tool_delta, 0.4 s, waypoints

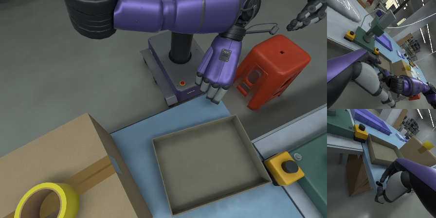R 219 652 396, 0 100 0, -37 0 -93, 8, tips 29 57 196, 32 106 198, 9 76 130, -17 70 116, -38 68 104. L 412 336 593, -94 17 -30, -34 -35 87, 168, tips 26 18 216, 37 -182 218, 7 -183 219, -22 -184 213, -49 -181 180. Camera 669, -2 90 44, 100 2 0

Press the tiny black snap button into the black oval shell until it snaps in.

R494495503500500500499t500500500i501500500r500500500l501500499 L500500500t500500500
